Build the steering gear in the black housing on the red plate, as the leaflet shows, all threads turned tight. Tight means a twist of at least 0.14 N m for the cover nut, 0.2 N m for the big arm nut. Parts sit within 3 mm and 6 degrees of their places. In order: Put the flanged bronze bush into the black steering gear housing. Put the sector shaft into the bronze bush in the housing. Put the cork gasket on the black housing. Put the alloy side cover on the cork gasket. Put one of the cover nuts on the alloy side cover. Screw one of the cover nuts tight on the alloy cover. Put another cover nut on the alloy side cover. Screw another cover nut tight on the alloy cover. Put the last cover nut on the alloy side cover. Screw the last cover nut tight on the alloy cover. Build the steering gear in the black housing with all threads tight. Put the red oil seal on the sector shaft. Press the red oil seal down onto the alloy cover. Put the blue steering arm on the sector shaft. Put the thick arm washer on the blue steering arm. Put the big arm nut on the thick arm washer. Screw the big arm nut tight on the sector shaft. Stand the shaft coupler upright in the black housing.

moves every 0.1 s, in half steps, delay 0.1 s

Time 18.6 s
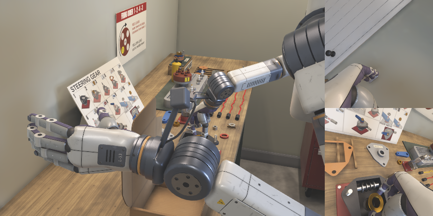C522 R536655559507598483451518585022t515521624i516571625m506545562r490543556l478541551e624584570 L462563395443497582582509557096t515512623i521394624m504394625r487393622l472396602e582604357

R500526500
R499518502
R499508504500502500500
R498500506
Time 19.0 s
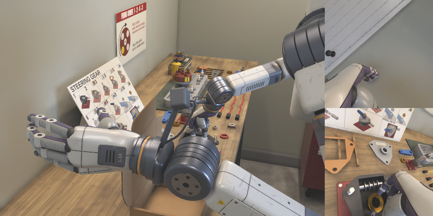C522 R536659559507598483451518585022t515521624i516571625m506545562r490543556l478541551e623586569 L462563395443497582582509557096t515512623i521394624m504394625r487393622l472396602e582604357

R496500505500504500500
R499500502503508502500
R502502501508512503500t503522494l500501500e497504498
R503502500509512504500
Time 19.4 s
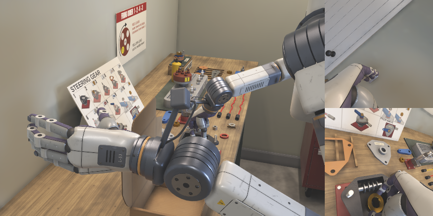C522 R536659559505599485455516588022t515521624i516571625m506545562r490543556l478541551e623587568 L462563395443497582582509557096t515512623i521394624m504394625r487393622l472396602e582604357

R504502498509512504500
R505502496511512505500
R506502495512512504500
R506502492514512505500
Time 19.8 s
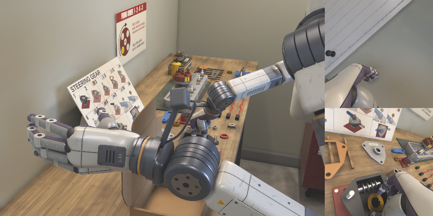C522 R536659559500600492462508592022t516521624i516571625m506545562r490544556l478542551e622589566 L462563395443497582582509557096t515512623i521394624m504394625r487393622l472396602e582604357

R504502491514512505500
R502502494508508503500
hold
hold
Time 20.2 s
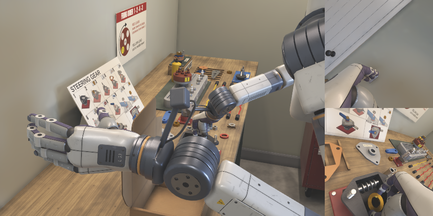C522 R537660558498600498467501594022t517521624i516571625m506545562r490544556l478542551e622591565 L462563395443497582582509557096t515512623i521394624m504394625r487393622l472396602e582604357

R501500498t501516497i502484496
Rt500506499i500494499
R501498498t500499500i500501500
Rt500497500i500503500
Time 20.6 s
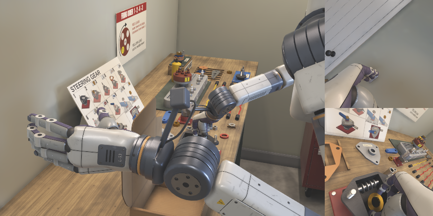C522 R537660558498600498467502594023t517521624i515573626m506545562r490544556l478542551e622591565 L462563395443497582582509557096t515512623i521394624m504394625r487393622l472396602e582604357

Rt500496500i501503500
R500496500t499496500
R500480500
R500462500t499495500
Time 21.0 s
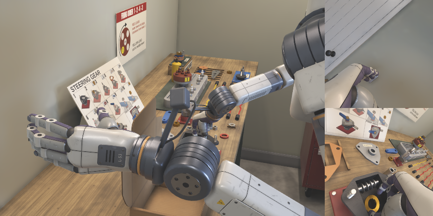C522 R537658558498600498467501594027t517519624i516575625m506545562r490544556l478542551e622591565 L462563395443497582582509557096t515512623i521394624m504394625r487393622l472396602e582604357

R500450500m500500501
R502446501t499500500i499500500m500499505r500499502l500499501
R500444500m500499506r500498506l501498505e500478517
R499444504t498505500i499495500m500499510r500497510l501497509
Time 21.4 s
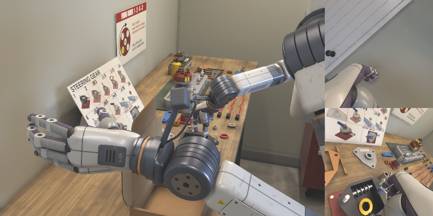C522 R537647558498600498467501594028t516517624i515576625m506544567r490542558l478541552e623587568 L462563395443497582582509557096t515512623i521394624m504394625r487393622l472396602e582604357

R498454523503502502500t499505500
R497466545506506505500t499505500i500495500m500500505
R495474568512512511500t500504500i500496500
R493478584518518516500t500503500
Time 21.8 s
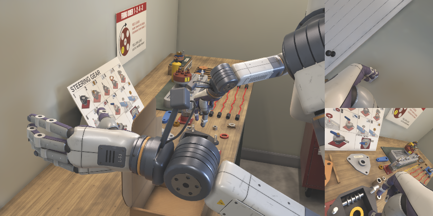C522 R536639566494600503471496596020t515522624i515570626m506544574r490540566l479539560e624583570 L462563395443497582582509557096t515512623i521394624m504394625r487393622l472396602e582604357

R496484591522522521500t500499500
R496484591522524521500t500505499i500493498m500500499r500500499l500500499e511490505
R496486591518524520500t500502500i500499500m500500501r500500501l501500500e504490505
R492486596512526518500t500505499i500495499m500500499r500500499l500500499e499492504
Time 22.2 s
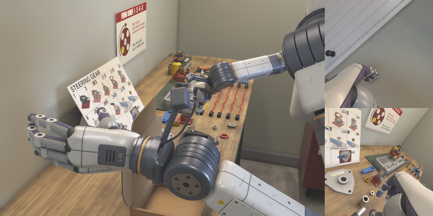C522 R534636585481597518489480597014t515525624i515566625m506544573r490540566l479539559e626581572 L462563395443497582582509557096t515512623i521394624m504394625r487393622l472396602e582604357

R494490604505526514500t500509498i501491498m500500497r500500497l501501498e491492506
R490490609498526506500t500499500i500502500m500500501r500500501l500500501
R489492608488526499500t500497501m500500502r500500501l500500501
R488492602481526492500r500500502
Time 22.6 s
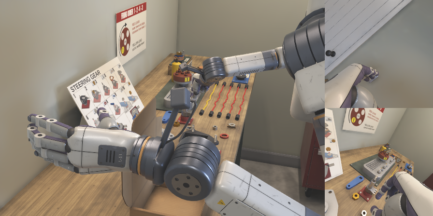C522 R532634607480596520508481598012t515527623i516565625m506543574r490540566l479539559e622579573 L462563395443497582582509557096t515512623i521394624m504394625r487393622l472396602e582604357

R490496596478524486500
R490498596476522482500
R489506593476520482500
R488510588480518483500
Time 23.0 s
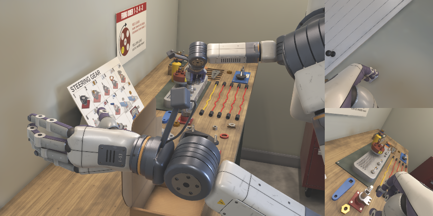C522 R530634626493600506522496597016t515525624i515568625m506544574r490540566l479539560e607577573 L462563395443497582582509557096t515512623i521394624m504394625r487393622l472396602e582604357

R492520569487512488500
R495524548493508493500
R500520524
R500508510
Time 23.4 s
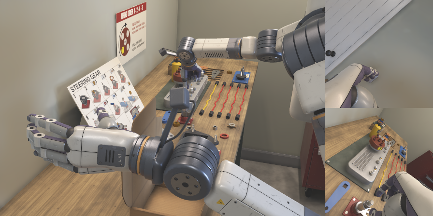C522 R529638637500600499529501596016t515525624i515568625m506544574r490540566l479539560e592574570 L462563395443497582582509557096t515512623i521394624m504394625r487393622l472396602e582604357

hold
hold
hold
R503520500501500498500
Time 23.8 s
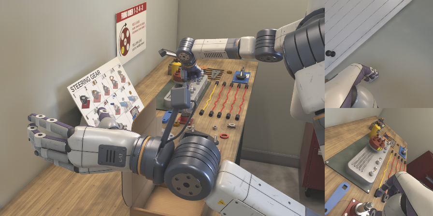C522 R529638637500600499529501596016t515525624i515568625m506544574r490540566l479539560e592574570 L462563395443497582582509557096t515512623i521394624m504394625r487393622l472396602e582604357

R504536498
R504542498
R500536500
R500532500
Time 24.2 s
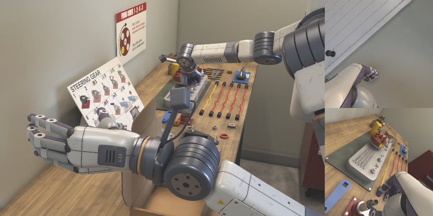C522 R530645637500600500529500596016t515525624i515568625m506544574r490540566l479539560e590576567 L462563395443497582582509557096t515512623i521394624m504394625r487393622l472396602e582604357

R500530500
R500518500
hold
hold
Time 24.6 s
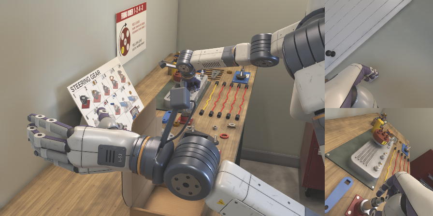C522 R530649637500600500528500596016t515525624i515568625m506544574r490540566l479539560e587577566 L462563395443497582582509557096t515512623i521394624m504394625r487393622l472396602e582604357

Rt500505500i500497500
hold
Ri500496500
Rt500504500i500496500
Rt500503500
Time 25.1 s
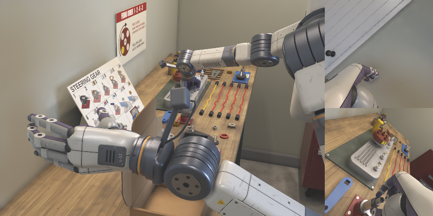C522 R530649637500600500529500596008t515530624i516564625m506544574r490540566l479539560e587577566 L462563395443497582582509557096t515512623i521394624m504394625r487393622l472396602e582604357

Rt500503500i500496500
Rt500503500i500496500
Rt500504500i500496500
Rt500499500i501496500
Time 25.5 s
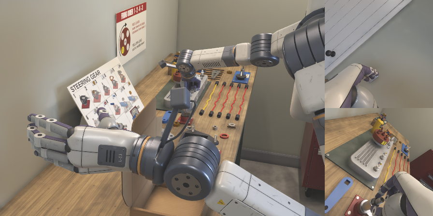C522 R530649637500600500529500596004t515533625i515561626m506544574r490540566l479539560e587577566 L462563395443497582582509557096t515512623i521394624m504394625r487393622l472396602e582604357

Rt500509497i501491497m500500499r500500499l500500499
Rt502520493i503482493m500500497r500500497l501500497
R500502500t503529488i505475488
Rm500500497r500500497l501501497
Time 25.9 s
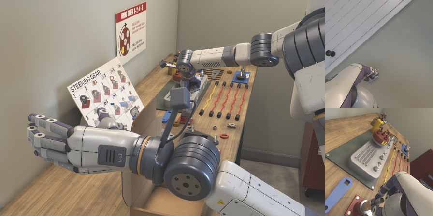C522 R530649637500600500529500596002t515534624i516558625m506544572r490540564l479539557e587577566 L462563395443497582582509557096t515512623i521394624m504394625r487393622l472396602e582604357

Rt503528488i505475488m500500497r500500497l501501497
Rm500500497
Rm500500497r500500497l500500498
hold
Rm500500497r500501497l500500498
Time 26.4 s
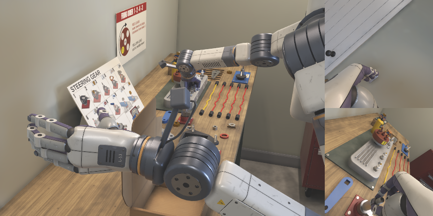C522 R530649637500600500529500596002t515535624i516558625m507544568r490540560l479540554e587577566 L462563395443497582582509557096t515512623i521394624m504394625r487393622l472396602e582604357

R500498500
R500492500
R499484502m500500497r499501498l500501499
R499470502
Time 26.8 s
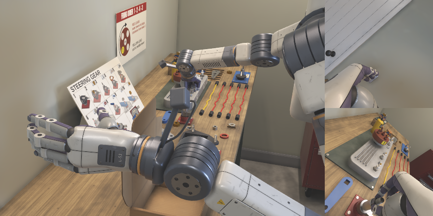C522 R530649637501600500529500596002t515535624i516558625m507544566r490541557l479540552e588577566 L462563395443497582582509557096t515512623i521394624m504394625r487393622l472396602e582604357

R498458499e522484518
R501450496t504527488m500501498r500501499l500501499
R500444493500496500500
R501446488500492500500
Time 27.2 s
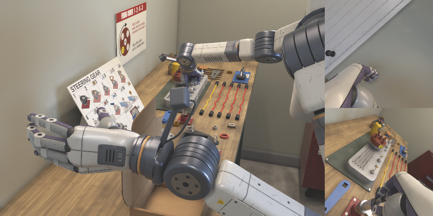C522 R530640636500600500528500596002t515535624i516558625m507545563r490542556l478542551e593574570 L462563395443497582582509557096t515512623i521394624m504394625r487393622l472396602e582604357

R502450480500488500500
R503458472500480500500
R501464464500472500500
R503470462500466500500
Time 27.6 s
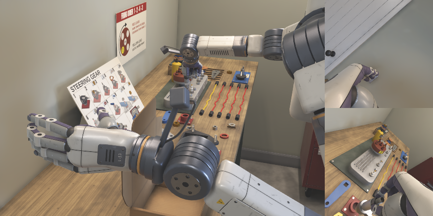C522 R530632631500600501514499599002t515535624i516558625m507545562r490542556l478542551e603574574 L462563395443497582582509557096t515512623i521394624m504394625r487393622l472396602e582604357

R503474462500462500500
R504478464498460499500
R503482465497460500500
R502484467499460502500
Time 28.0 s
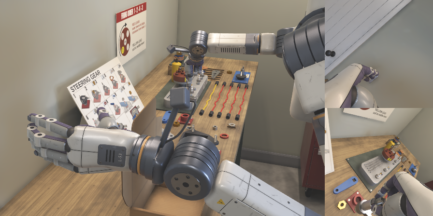C522 R531628624501600500487500599002t515535624i516558625m507545562r490542556l478542551e614572576 L462563395443497582582509557096t515512623i521394624m504394625r487393622l472396602e582604357

R502484467500458500500
R502486467500458500500e542480511
R502486467499460502500
R502486467499460502500
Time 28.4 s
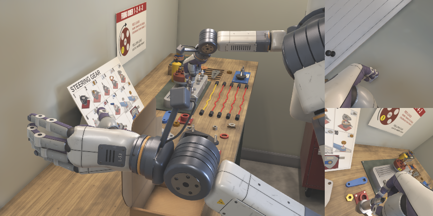C522 R531625617500600501459500591002t515535624i516558625m507545562r490542556l478542551e623569578 L462563395443497582582509557096t515512623i521394624m504394625r487393622l472396602e582604357

R503486465498458499500
R503486465498458499500
R503488465500460500500
R503488465500460500500
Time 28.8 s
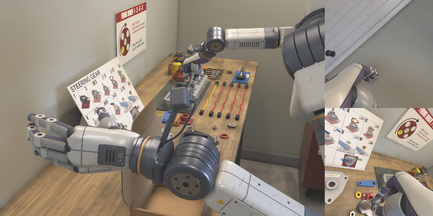C522 R531623610501600500434500575002t515535624i516558625m507545562r490542556l478542551e630566579 L462563395443497582582509557096t515512623i521394624m504394625r487393622l472396602e582604357

R503488465499458502500
R502488467499458502500
R502488467500460500500
R503490465500460500500
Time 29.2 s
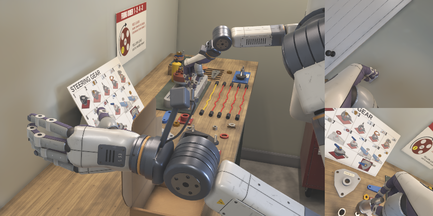C522 R532622604501600501415500553002t515535624i516558625m507545562r490542556l478542551e634563579 L462563395443497582582509557096t515512623i521394624m504394625r487393622l472396602e582604357

R503490465500458500500
R503490465498458499500
R501490464497458500500
R501490464499460502500
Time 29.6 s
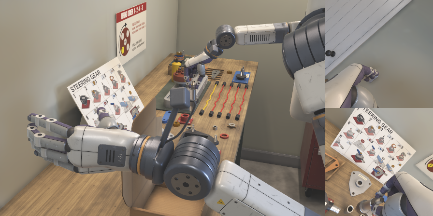C522 R532620596501600500403501526002t515535624i516558625m507545562r490542556l478542551e637561580 L462563395443497582582509557096t515512623i521394624m504394625r487393622l472396602e582604357

R503492465500460500500
R503492465500458500500
R503492465500458500500
R501492464500460500500e493494503
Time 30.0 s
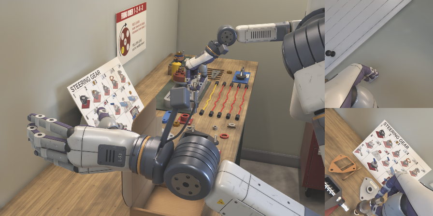C522 R533619590500600500400500497002t515535624i516558625m507545562r490542556l478542551e637560580 L462563395443497582582509557096t515512623i521394624m504394625r487393622l472396602e582604357

R501494464500458500500
R501494464500458500500
R503496465498458499500
R503496465498460499500
